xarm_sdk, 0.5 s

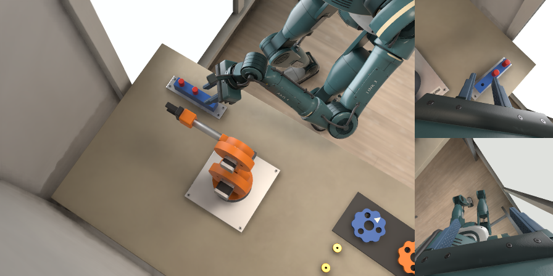R 218 -188 287, 0 0 -100, 0 -100 0, 110. L 566 56 121, 54 -28 -80, -46 -89 0, 36. Base. Camera 796 546 1548, -11 -26 -96, -85 53 -5
right.set_servo_cartesian([218.5, -188.5, 286.6, 180.0, 0.0, 0.0])
right.set_gripper_position(850)
left.set_servo_cartesian([566.0, 55.6, 121.5, -179.7, -37.3, -27.8])
left.set_gripper_position(279)
base.move(0.0, 0.0, 0.0)

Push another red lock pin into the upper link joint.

right.set_servo_cartesian([218.4, -188.4, 286.6, 180.0, 0.0, 0.0])
left.set_servo_cartesian([573.2, 12.5, 109.0, -180.6, -35.3, -33.7])
base.move(-0.1, 0.0, 0.0)
